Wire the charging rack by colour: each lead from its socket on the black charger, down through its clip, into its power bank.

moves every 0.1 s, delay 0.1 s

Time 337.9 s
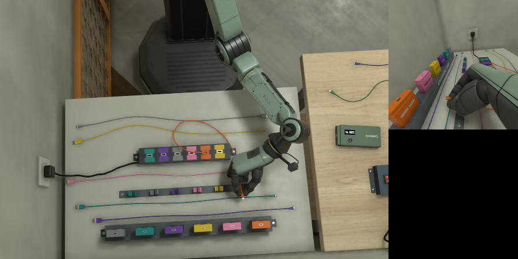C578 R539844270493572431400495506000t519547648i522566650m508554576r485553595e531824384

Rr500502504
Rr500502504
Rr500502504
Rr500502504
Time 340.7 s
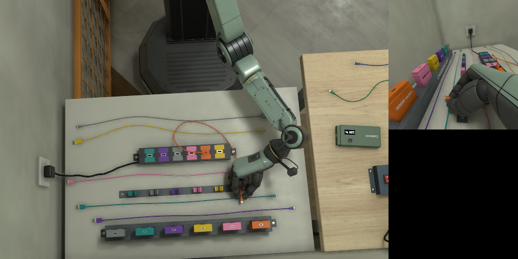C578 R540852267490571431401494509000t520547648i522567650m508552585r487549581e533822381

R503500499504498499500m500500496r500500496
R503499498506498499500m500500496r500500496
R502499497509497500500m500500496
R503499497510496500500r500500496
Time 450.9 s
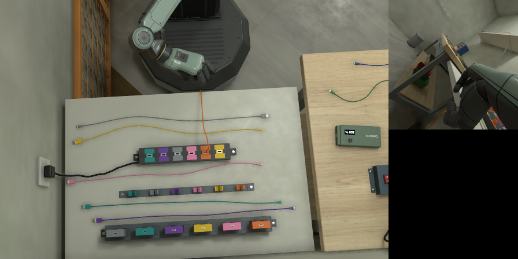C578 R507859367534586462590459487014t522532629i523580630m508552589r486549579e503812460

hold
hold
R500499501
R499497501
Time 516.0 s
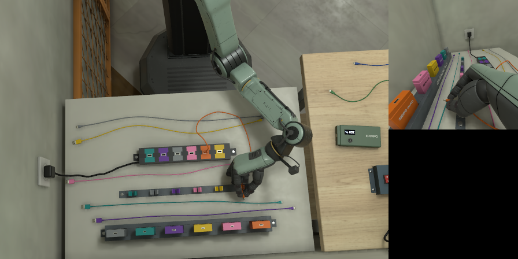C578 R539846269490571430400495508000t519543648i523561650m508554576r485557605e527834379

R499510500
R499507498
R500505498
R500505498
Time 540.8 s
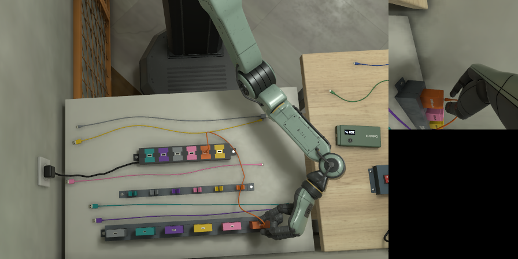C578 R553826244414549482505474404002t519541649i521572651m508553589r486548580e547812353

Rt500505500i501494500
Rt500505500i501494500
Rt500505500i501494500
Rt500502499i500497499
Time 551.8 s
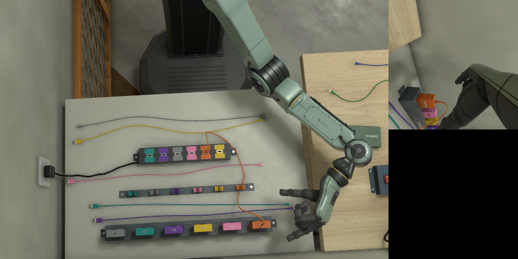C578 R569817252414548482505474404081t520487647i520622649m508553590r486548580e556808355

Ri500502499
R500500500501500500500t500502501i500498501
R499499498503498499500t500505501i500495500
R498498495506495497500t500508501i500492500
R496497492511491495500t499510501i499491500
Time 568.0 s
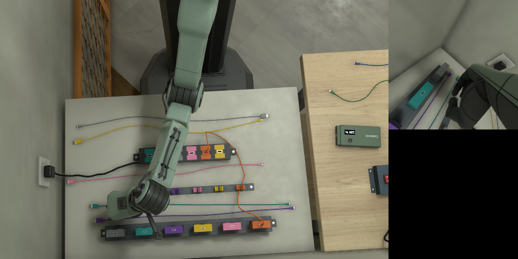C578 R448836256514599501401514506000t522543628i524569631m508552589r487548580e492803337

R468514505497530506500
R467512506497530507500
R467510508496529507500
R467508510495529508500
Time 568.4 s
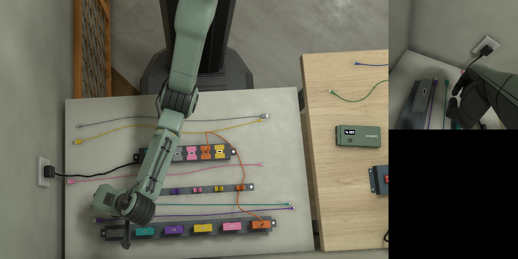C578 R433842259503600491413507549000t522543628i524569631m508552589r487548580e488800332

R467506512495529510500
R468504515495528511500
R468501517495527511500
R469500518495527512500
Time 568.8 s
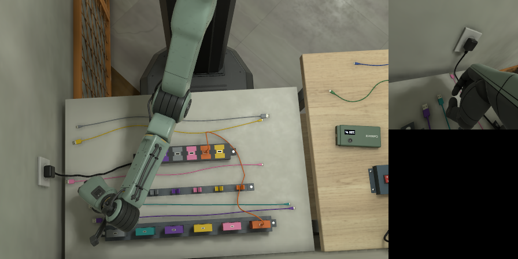C578 R418844265483598486441501581000t522543628i524569631m508552589r487548580e482797329

R470499520495526514500
R472500520495525514500
R478506517496520511500
R484512512497514508500
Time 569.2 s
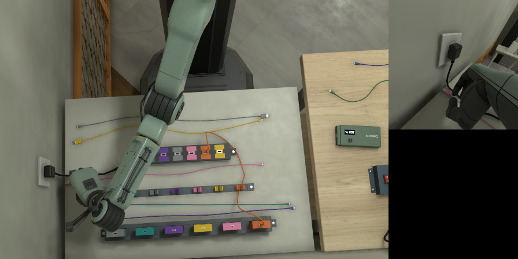C578 R406844273462592489472500596000t522543628i524569631m508552589r487548580e477794328

R492514507498507505500
R498513503
R500508501500501500500
hold
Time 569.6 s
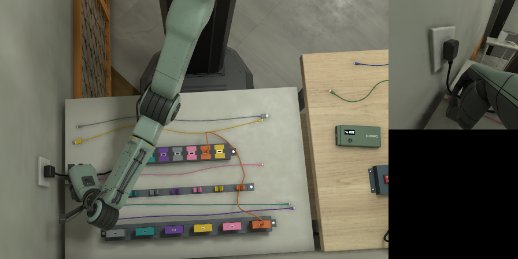C578 R402850275455589491481500598000t522543628i524569631m508552589r487548580e476793327

hold
hold
R498503502502500500500
R496507504503500500500
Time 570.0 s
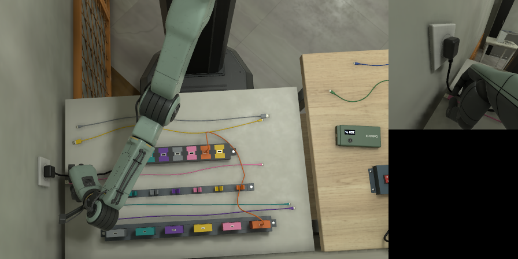C578 R402850276455589492482499598000t522543628i524569631m508552589r487548580e476793327

R494510506504500500500
R493511506504501500500
R496510504503501500500
R499508502
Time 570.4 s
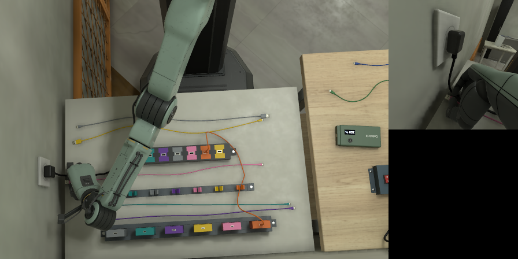C578 R399855278455589498483494598000t523543628i524569631m508552589r487548580e474790324

R500505500
R500504501
R500504501
Rt499499502i500501500
hold
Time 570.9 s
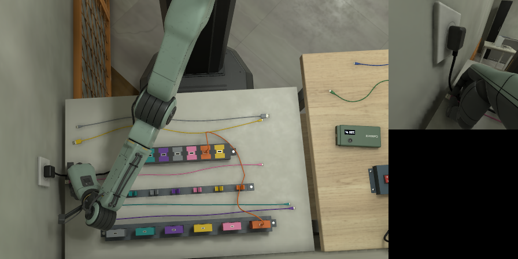C578 R399856278455589498483494598000t523544627i524570631m508552589r487548580e473789324

hold
R500503500t498498503
R501503499
R502503495
R503503493t498496503
R504502492
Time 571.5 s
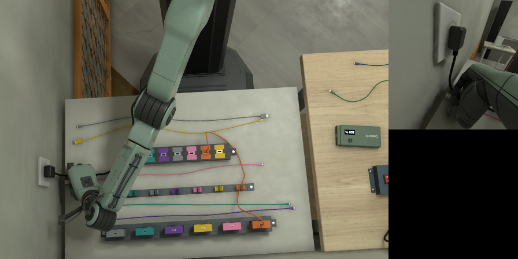C578 R400856277455589498483494598000t522545629i524570630m508552589r487548580e473788322

R504501493t500499500i500500501
R502501496t501501499
hold
Rt501501499
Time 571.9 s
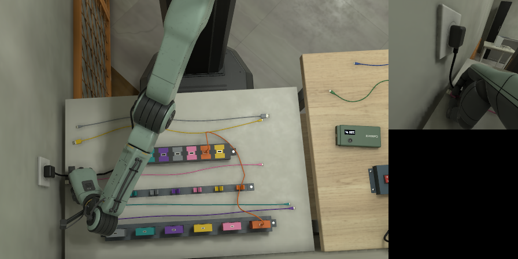C578 R401856275455589498483494598000t522543630i525570630m508552589r487548580e473786320

Ri499500501
hold
hold
hold
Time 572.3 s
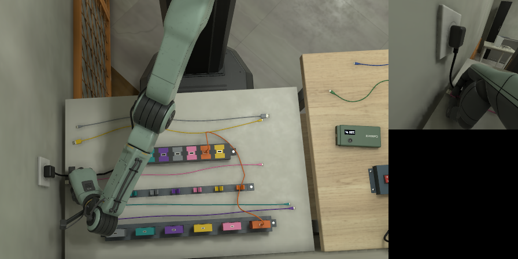C578 R401856275455589498483494598000t522543629i524569630m508552589r487548580e473786320

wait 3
Ri499501501
hold
Ri499502501
Rt500496500i499506501
R501500500t500494500i498509501
R500499501i498509501
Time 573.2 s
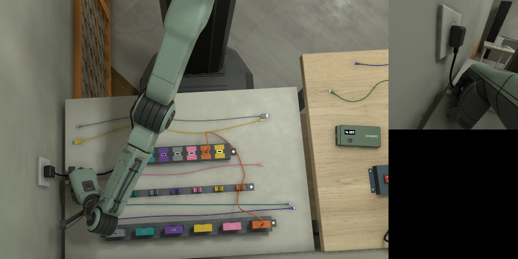C578 R401856275455589498483494598005t522539629i524575631m508552589r487548580e473786320

R499498503500501500500i499507501
R498498504500502501500i499504500
R498498505499503501500i500499500
R498499505499503500500i501497499
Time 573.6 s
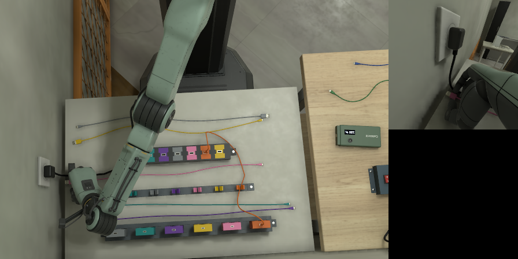C578 R400855276455589499485494599010t522537629i523580631m508552589r487548580e473787321

R498499504500503500500i501496499
R498499502
hold
hold
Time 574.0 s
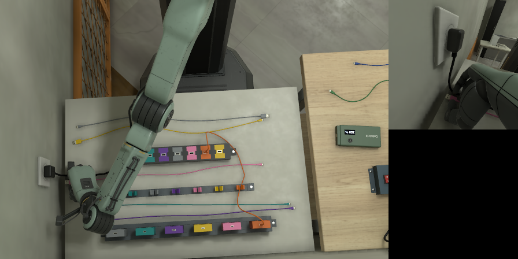C578 R399855277455589500488494599008t522537629i524576630m508552589r487548580e472786321

R500502500
R500504500
R500504499
R500503499
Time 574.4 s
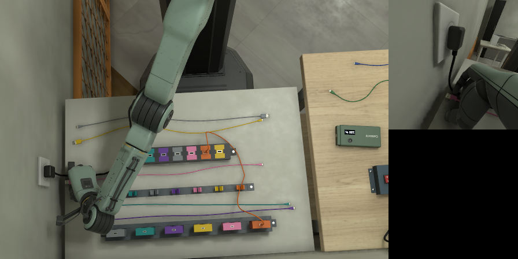C578 R399856277455589500488494599008t522537629i524576630m508552589r487548580e472786320

hold
R501501500
Ri499500501
R500501500
Ri500499501
Rt500503500i501495500
R500502499t500504500
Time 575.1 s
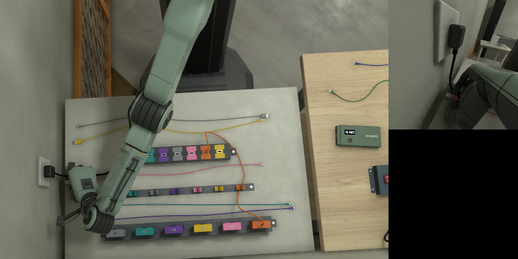C578 R400856277454589500488494599007t522537629i524575631m508552589r487548580e472785320

Ri500495500
R500502498t500503499i500495500
Rt500503500
Rt500499500i500501500
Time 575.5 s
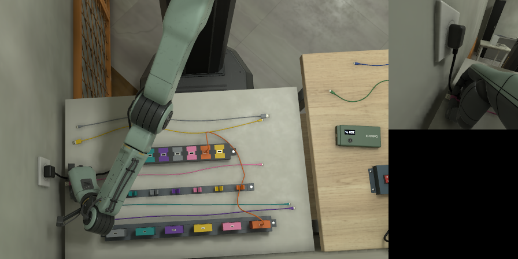C578 R399856277454589500488494599001t522541629i524570631m508552589r487548580e471784319

Rt500502498i500497498m500500499r500500499
Rt500506497i501493497m500500496r500500496
Rt501509496i502490497
Rm500500496r500500496
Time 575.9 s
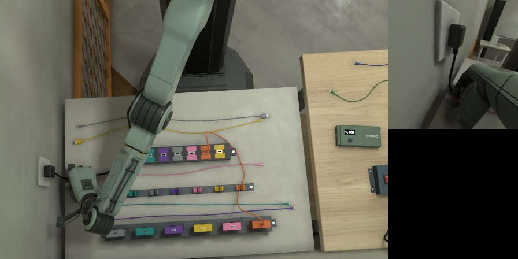C578 R399856277454589500488494599001t522541629i524570630m508552587r487549577e471785319

Rm500500496r500500497
Ri501491496m500500496r500500497
Rm500500496r500500497
Rm500500496r500501497
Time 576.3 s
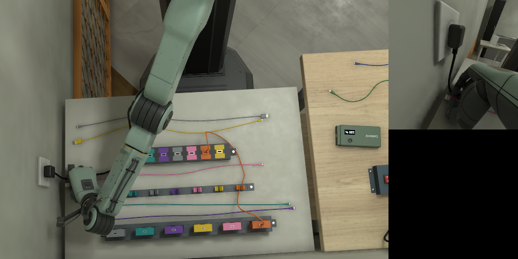C578 R400856277454589500488494599001t522541629i525569631m508552582r487549573e471785319

R500502500
Rt501510495m500500497r500501497
hold
R500501499m500501498r500501497
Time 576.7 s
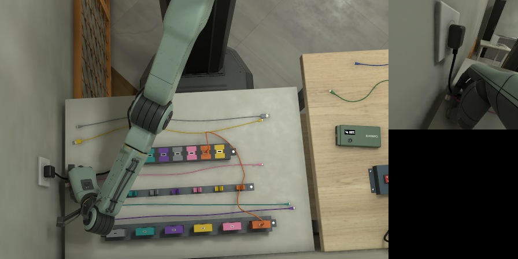C578 R400856277454589500488494599001t522541629i525569631m508553578r487550569e471785320

R501500497500499500500
R504500492500496500500
R506500487500494500500i502490495m500501499r500501499
R508500484500493500500
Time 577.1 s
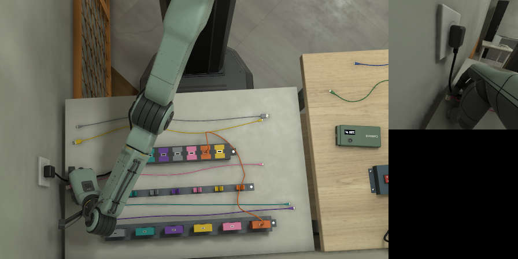C578 R401856273455589498483494598001t521541629i525569631m508554576r487551567e473785319

R509501483500492500500
R506502487500494500500
R504503492499497500500
R502503495
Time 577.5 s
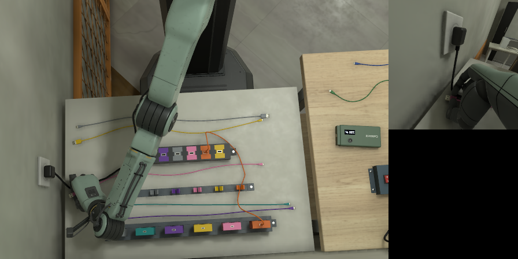C578 R404855268454589494475494597001t521541629i525569631m508554576r487551567e475784318

hold
hold
hold
Rt502509496i501492496m500500501r500500501
Rt502503498i500498498m500499506r500498505
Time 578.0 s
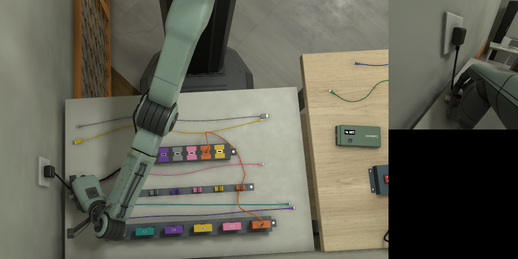C578 R404855268454589494475494597001t521541629i525570631m508554576r487551568e475784317

Rt501497499i499505499m500499507r500497510
Rt501494500i499507500m500498510r500500509
Ri498507501m499499509r500499507
Rr500499504
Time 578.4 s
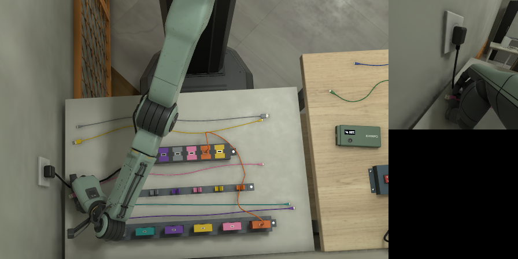C578 R404856267455589494475494597009t523537628i524577631m508552587r487550577e475784317

R501501499
R501500500r500500501
R502498499499499499500
R504495498498498498500i500498499
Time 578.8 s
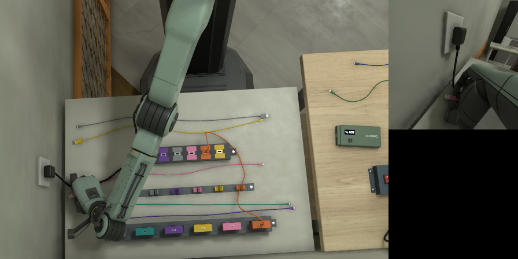C578 R404855267456589492473495596011t523536629i523579631m507552589r487548580e476785318

R506493497497497497500i500497499
R507494496497496497500
R505496497497497498500
hold
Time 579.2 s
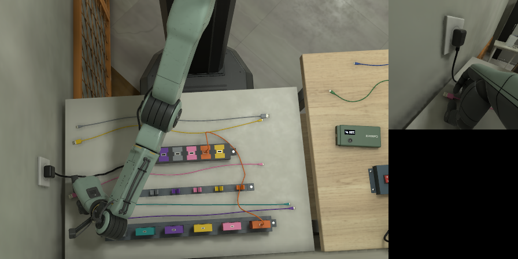C578 R407852265459590487469500595010t523535629i523577630m507552589r487548580e478790322

hold
hold
R496502503500498500500
R492504506501496499500
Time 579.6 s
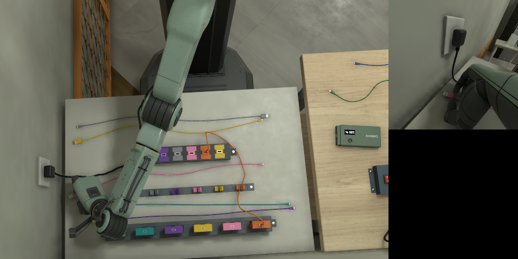C578 R406853266460590486468500595010t523536629i523577630m507552589r487548580e478791323

R492506507501496499500
R493508505500497500500
R496509503
R499508501
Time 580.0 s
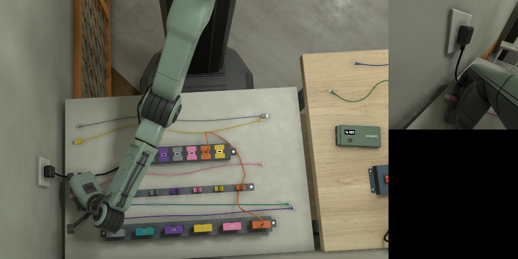C578 R403856268461591485463500593010t523536629i523577630m507552589r487548580e477792326

R500506500
R500504500
R500504500
Rt500503499i501496499m500500498r500500498
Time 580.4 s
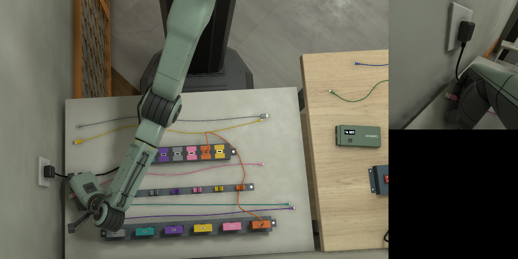C578 R403857268461591484463500593009t523536628i523577630m507552589r487548580e477792325

Rt500506498i501493498m501500496r500500496
Rt500507498i501492497
Rt500506499i501494498m500500496r500500496
R500503501t500505499i501496499m500500496r500500497
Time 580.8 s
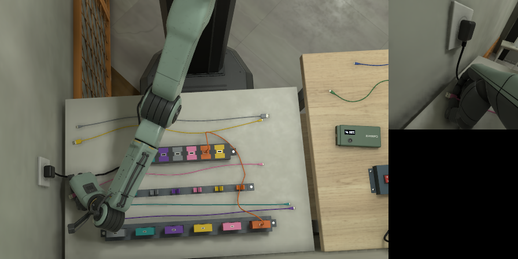C578 R403858268461591485463500593001t523541626i524571628m508552585r487549575e477792325

Ri501495499m500500496r500500497
Rt500505499m500500496r500501497
Rt500506498i501494498m500500496r500501497
Rt500507498i501493498m500500496r500501497
